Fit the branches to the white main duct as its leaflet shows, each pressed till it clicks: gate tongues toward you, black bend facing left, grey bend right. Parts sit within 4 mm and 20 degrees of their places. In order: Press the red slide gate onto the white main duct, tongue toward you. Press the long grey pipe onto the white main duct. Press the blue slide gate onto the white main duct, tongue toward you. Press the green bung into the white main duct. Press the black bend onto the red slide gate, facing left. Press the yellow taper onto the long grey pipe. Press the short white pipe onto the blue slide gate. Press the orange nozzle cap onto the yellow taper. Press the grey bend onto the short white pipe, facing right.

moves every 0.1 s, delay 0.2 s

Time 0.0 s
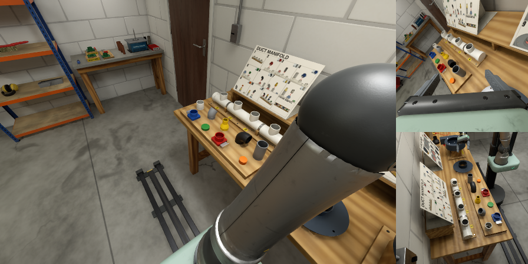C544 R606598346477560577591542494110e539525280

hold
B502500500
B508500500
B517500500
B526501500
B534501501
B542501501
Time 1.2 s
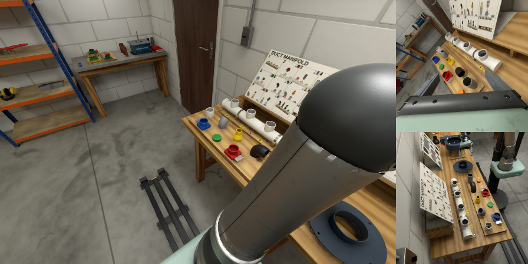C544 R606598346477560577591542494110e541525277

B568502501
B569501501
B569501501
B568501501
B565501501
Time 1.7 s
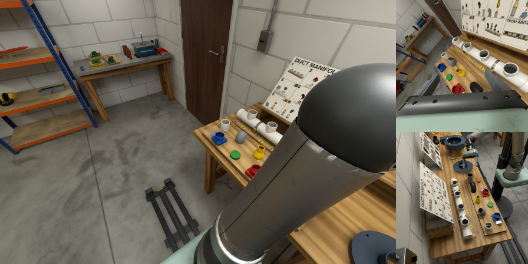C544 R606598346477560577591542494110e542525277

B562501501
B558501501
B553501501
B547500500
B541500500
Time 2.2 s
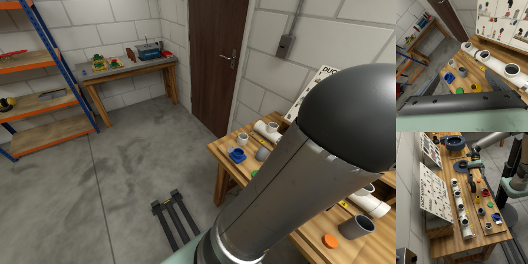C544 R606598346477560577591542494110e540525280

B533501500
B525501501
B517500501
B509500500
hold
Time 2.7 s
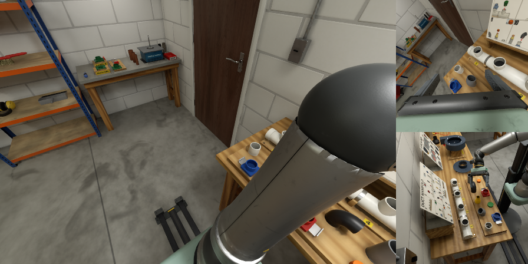C544 R606598346477560577591542494110e540525280

hold
hold
hold
hold
R500501499500500499500
R500509491500499495500
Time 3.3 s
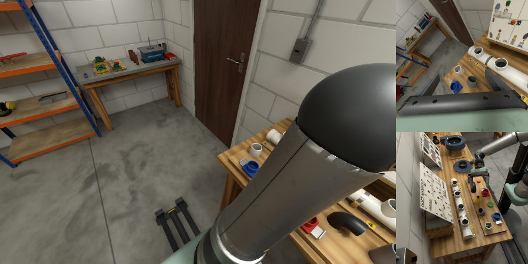C544 R606598346477560577591542494110e539525280

R499518482500499491500
R499526473500498489500
R498532467500497489500
R497536464500497489500
R497537463500497489492
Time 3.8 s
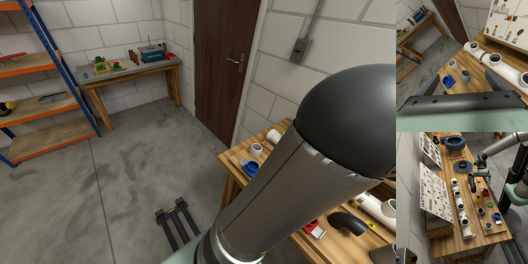C544 R605609335485563576596527497110e538525278

R497537462499497489500
R498537463499497489490
R497536463500497489500
R497536464500497490490
R497531468500497494500
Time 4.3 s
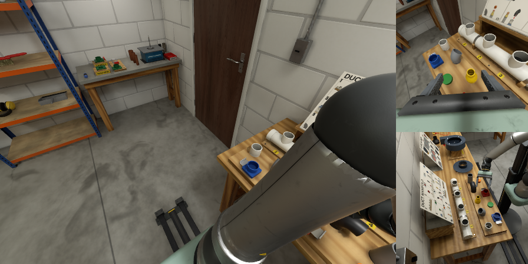C544 R604632312495565576600504503082e545526276

R497525475499497498496
R498517483
R499510490
R500505495
hold
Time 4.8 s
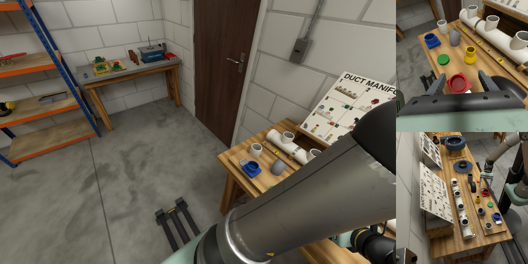C544 R602642302495565576600500506078e555530275

R500500500
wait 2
R495509501e504502497
R490519503
R490524505
R493524507500499500500
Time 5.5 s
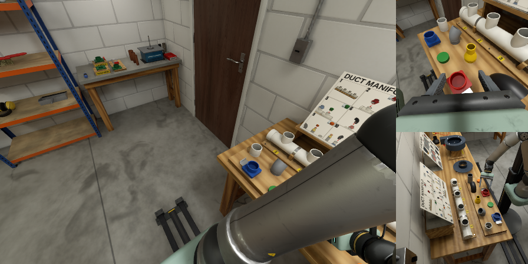C544 R600646302495565575600500506078e558531275

R496519507
R498512506500500500486
R499506503
R500503501499500499460
R501501500499500500460
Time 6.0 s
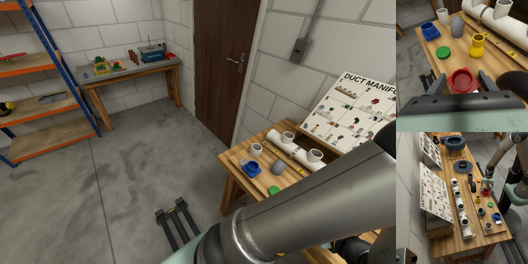C544 R598655305495565576600500507064e565535276

R501501500500500500490
R501501500500500500490
R500499500500500500490
R500490500
R500479501500501500500
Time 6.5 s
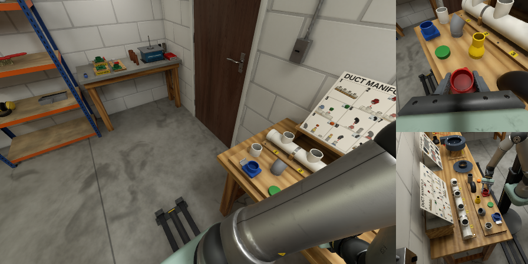C544 R598655305495566575600500507051e565535277

R501473505500502500500
R502470511500503500500
R504467522500504500500
R506465532500504500500
R507465539500503500500
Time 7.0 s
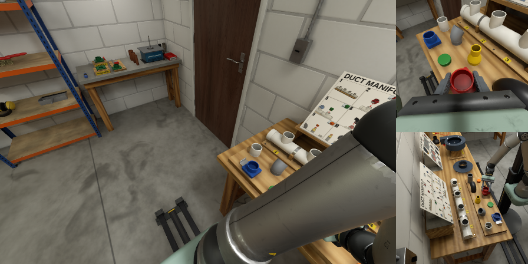C544 R599642309497566575600500503051e549528276

R507467542
R507471546501502499500
R508477549501504499500
R509483551501507500500
R511489553500511500500
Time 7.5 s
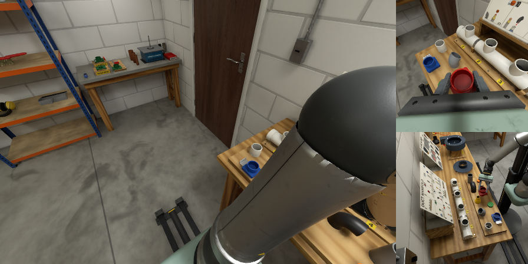C544 R603624335502566575600500497051e536524278

R512495553500519500500
R513499551501525499500
R512501544501528499500
R512501536500528500500
R508501525500523500500
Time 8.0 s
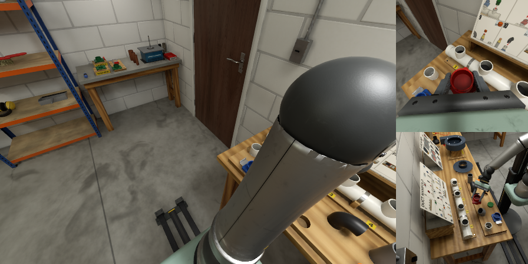C544 R610621363529565570592500461051e534525284

R505502515500515500500
R504502509499511500500
R504501508499510500500
R503501509500510500500
R503501509500510500500
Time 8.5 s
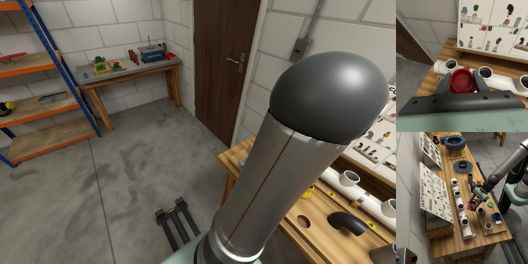C544 R613621372547566559578500437051e533525290

R503501509500510500500
R504500510500511500500
R504500511500512500500
R504500512500512499500
R503500511500512499500
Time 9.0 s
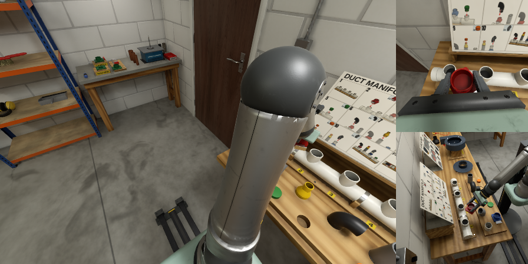C544 R615622377558566548564500423051e524528305

R503500513500514500500
R506501519500521500500
R507502526500527499500
R505504528500526499500
R505506524500522499500
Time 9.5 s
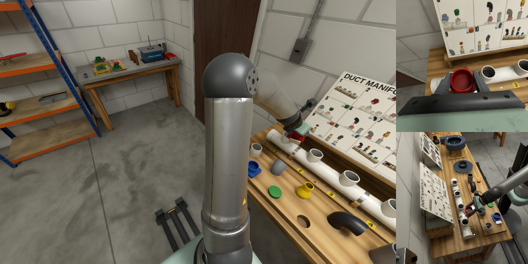C544 R617622385570566527536500407051e510541328

R504508515500514500500
R502509508500506500500e506509510
R501505502e506501502
R500502501e504499499
Re503499499
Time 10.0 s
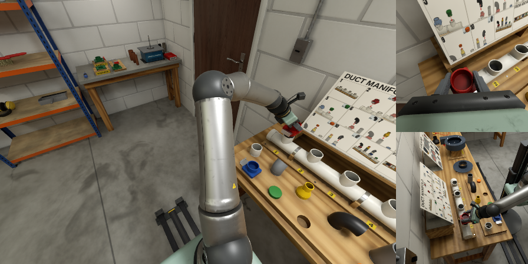C544 R619626395575565506508500400051e511550339

hold
hold
R501502500500501500500
R502504500500502500500e504502503
R501506501e505500502
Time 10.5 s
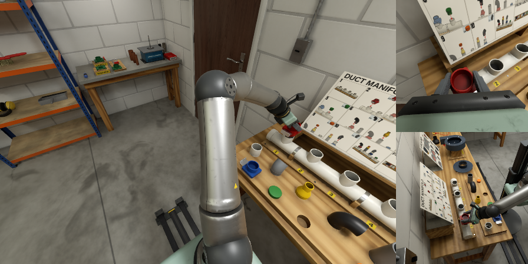C544 R619626395575565506508500400051e511550339

R500505500e505500501
R500505499e504500500
R499504500e504500499
R500505500e503500500
R500505500e503500501
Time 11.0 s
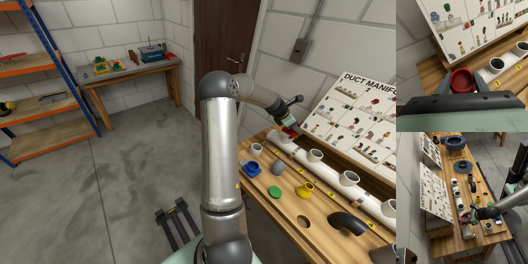C544 R619629395575566505507500400051e513550339

R500507500e504501502
R500510500e504503503
R500511500e503504503
R500509500e503503503
R500506500e504500500
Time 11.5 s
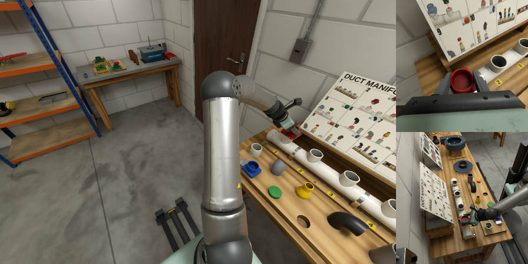C544 R619633395575565505507500400051e515551340

R501503500e505498499
hold
hold
hold
R500500500500500500500
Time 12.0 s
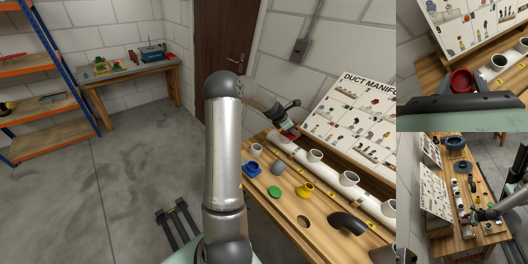C543 R619634395576565505507500400051e516551340

hold
hold
hold
R500500500500500500527
hold
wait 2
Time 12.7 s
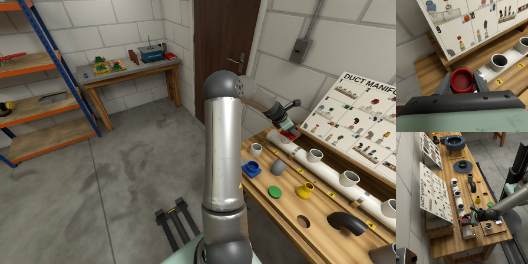C544 R619634395576565505507500400066e516550340

R499497499
R496488495500500501500e505486486
R495480486e509476474
R500480471500499500500e505474469
R505484460500497499500
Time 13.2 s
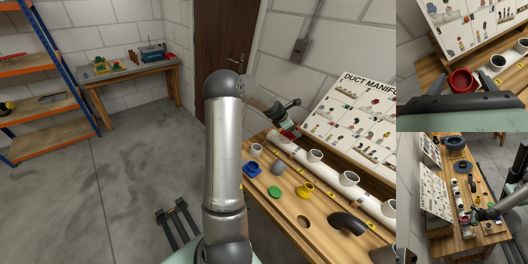C544 R618630393575566505507500400078e518545334

R508488451500497499500
R511493449500497500500
R513496448500497500500
R513497447500497499500
R512499447500497499500
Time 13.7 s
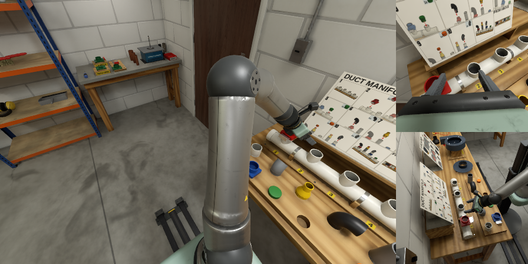C544 R623623366575565510512500401078e517534318

R512500447499497499500
R513502447499497499500
R512503447500497500500e483518530
R512502448500498500500e496516526
R514502446500498499500e509512520
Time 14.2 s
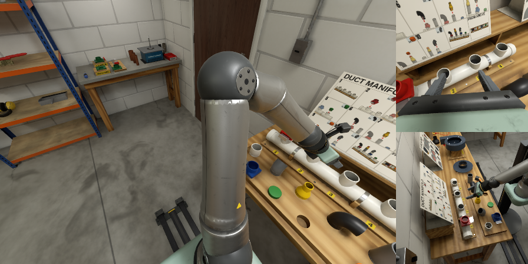C544 R629624337575564514519500402078e510536321

R513503448500497499500e520509514
R512503447500497499500e529504507
R513503447500497499500e535499499
R513504447500497499500
R513504447500497499500
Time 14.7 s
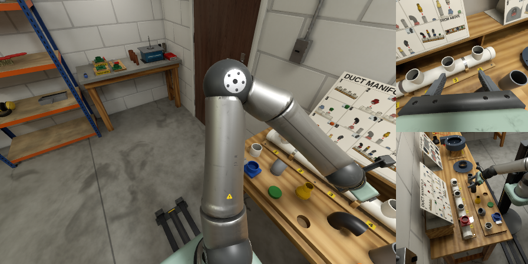C544 R636625310575563518524500403078e522540327

R512504447500497499500
R512504448501497500500e545497478
R511507452501497500500
R509514463
R505519475500499500500
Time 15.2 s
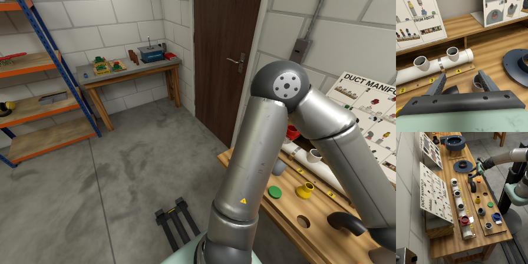C544 R643627281575562523530500404078e547538316

R503516488
R501510496
R500506500
hold
hold
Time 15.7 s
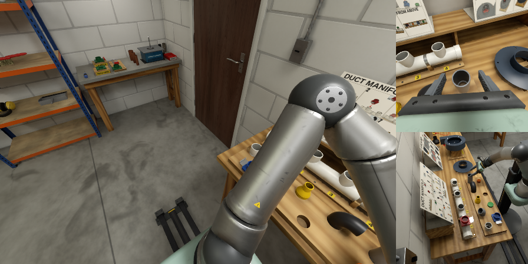C544 R645635272575562525531500405078e558542314

R502509502
R506517503
R508521504
R507520503e519519510
R505516503e515516509
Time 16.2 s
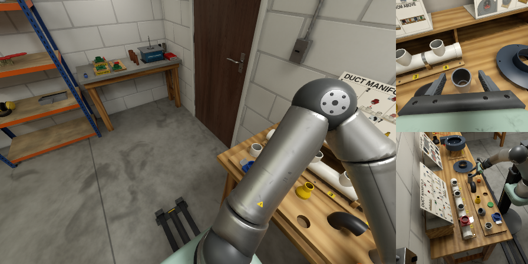C544 R646640273575562525531500405078e564547317

R504511502500500500486e509509505
R502506501
hold
hold
R500500500500500500460
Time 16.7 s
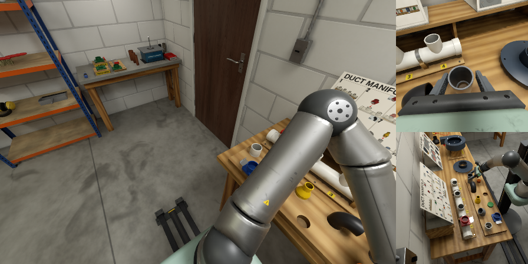C544 R649646274575562525531500405064e568552319

R500501500500500500460
R500501500500500500490
R500501500500500500490
R500499500500500500490
R500490500
R500479500
R499467501
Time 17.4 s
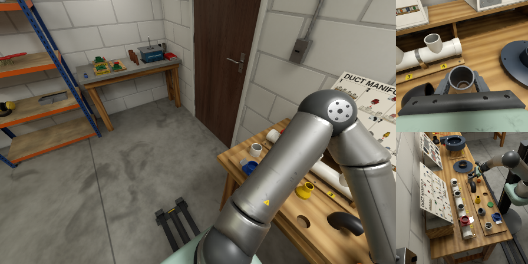C544 R648646274575562525531500405051e567551319

R500458503500499500500e465472489
R499453509499498500500e459472488
R498454518500496500500e457475488
R496463530500493499500
R496474541500490500500
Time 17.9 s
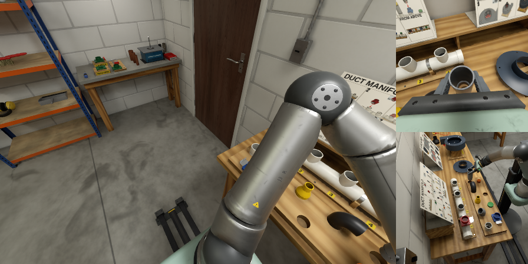C544 R648623279574562527534500406051e548537313

R495484549500488500500
R494490553500487500500e481498506
R493495555500487500500e486501509
R493498555500487500500e490502508
R493499553501487500500e492503507
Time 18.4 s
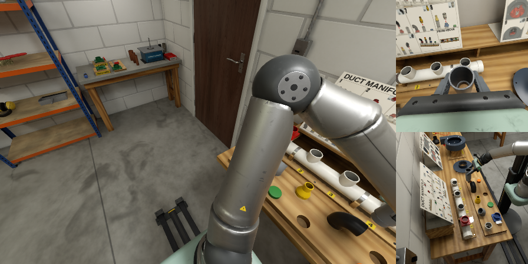C544 R645614302567562540552500414051e534534314

R493500554501487500500e495504508
R493500554500487500500e496504509
R492500554500486500500e498505510
R492500554500486500500e499506511
R493500553500487500500e500507512
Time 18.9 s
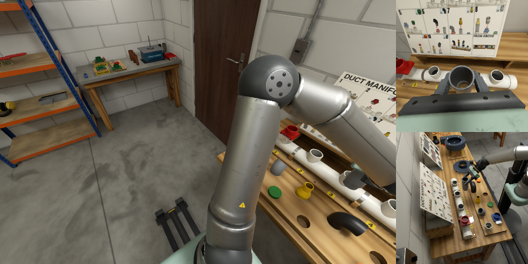C544 R642614332555562556571500430051e531536319

R493500553501488500500e501508513
R493500551501488500500e502509513
R494503543500489499500e504510513
R495505533500491499500e504509512
R497507520501495500500
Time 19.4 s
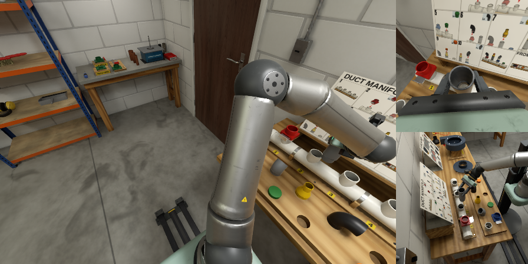C544 R637614363539562568587500451051e532540326

R498508508
R499505502
R500502500
hold
hold
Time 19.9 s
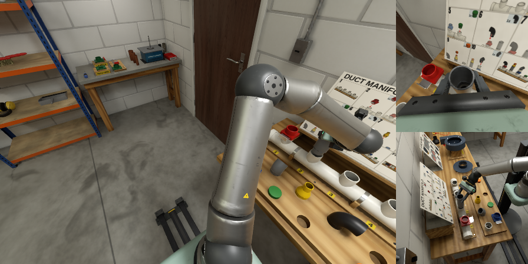C544 R636617369536561570589500454051e533543329

hold
R500502499
R500504499499499500500
R500506500
R500506501500500500500
R500505500
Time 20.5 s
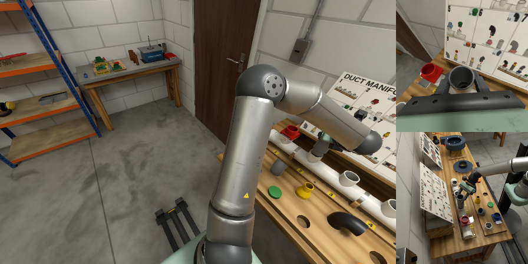C544 R636619368535562570589500455051e534543329

R500504499
R500504499
R500505500
R500508500
R500510500
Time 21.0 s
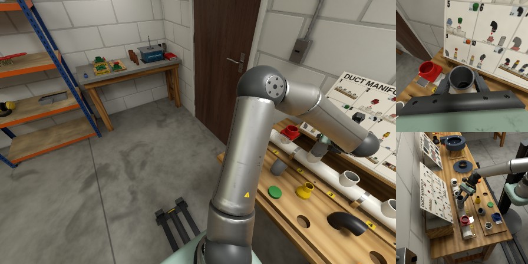C544 R636622368536562570589500455051e535544330

R500511500
R500509500
hold
R500503499
hold
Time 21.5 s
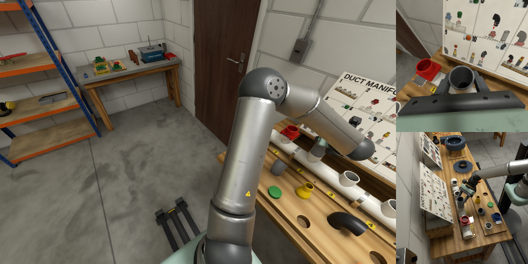C543 R637625369536561571589500455051e537546332

hold
R500500500500500500500
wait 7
R500500500500500500527
hold
hold
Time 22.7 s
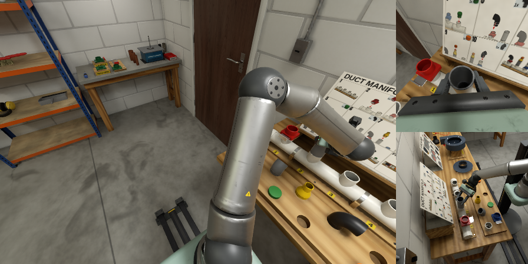C544 R636625369536561571589500455052e536545331

hold
hold
R496500493
R491499482
R481498474499503500500
R471499472499508501500e470480479
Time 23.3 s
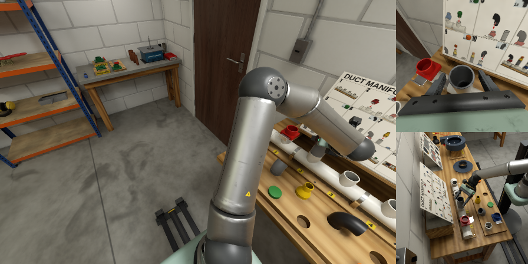C544 R635625365536561570589500455078e535543329

R464501480499513501500e462476471
R463504491498517501500
R462506496498519501500
R461507499498520502500
R461507499498520502500
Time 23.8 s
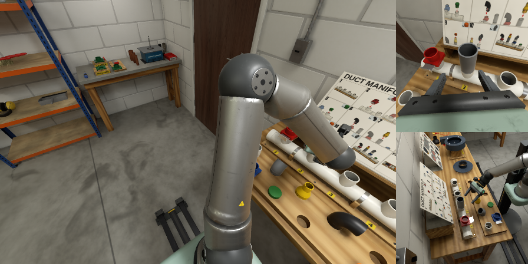C544 R616626356551563558575500434078e515533315

R459508500498521502500
R454510500498524502500
R451513499499525502500
R450518499499525502500
R452522500499524502500e474509495
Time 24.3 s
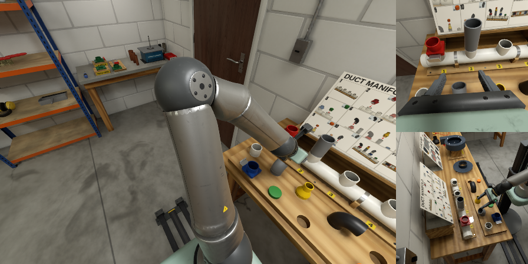C544 R592631355568567530541500409078e487536309

R454525500499523502500e489505498
R458526500499521502500e500502504
R464525500500517502500e506501509
R474520500500513502500e508501510
R484513501500508502500e507501508
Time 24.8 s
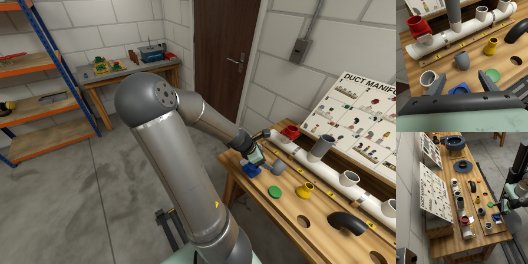C544 R570642355572569503504500400078e479539310

R491508501500504501500e505500505
Re503500502
R499501501
R500500501500500501500
hold
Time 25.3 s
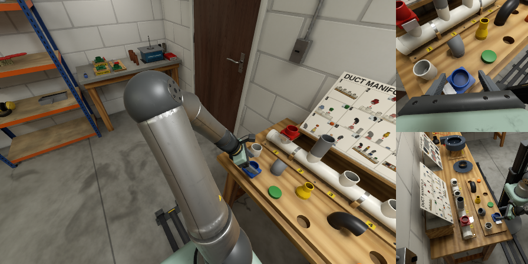C544 R563648355571570495493500400078e481539312

hold
hold
R505510501e500506512
R509519502e501511522
R508519502e501512521
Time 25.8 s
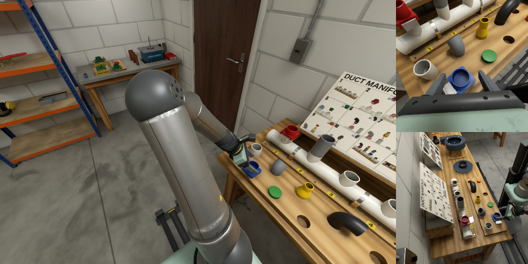C543 R563648355570571495493500400078e482540314

R506513501500500500486
R504507501
R501503501500500500460
R500501500500500500460
R500500500500500500490
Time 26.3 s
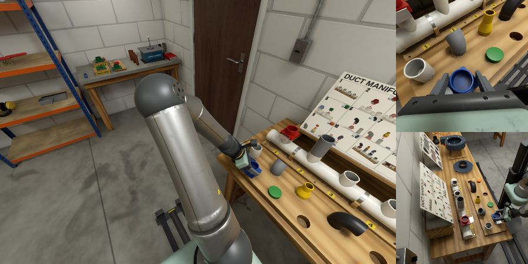C544 R567656356571571495493500400051e481545321

R500500500500500500490
R500498500500500500490
R500490500
R501479500
R505468499500498500500
R512461498500495500500
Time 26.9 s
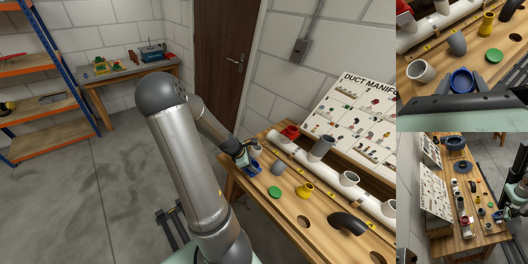C544 R567651356571571495493500400051e484541317

R524461495500492499500
R535465493500490498500
R542471492500488497500
R546476492501487496500e517491482
R548481492501487496500e509497493
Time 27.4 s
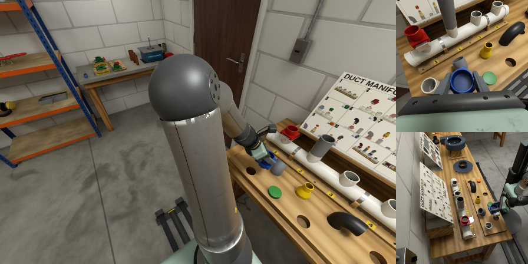C544 R582632353572570506509500400051e499528298

R548485492501487497500e501502506
R539491492500488498500e488509523
R528495494500489499500e472521545
R524496496500490499500e474527552
R527494497501488498500e495522542
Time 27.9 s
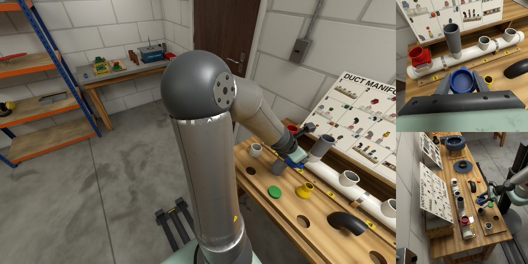C543 R604625349570567524532500405051e496531306

R533497494500484500500
R539498494500479500500
R540499494500476501500e559499513
R537498494500475501500e562501510
R535498494499474501500e563505506
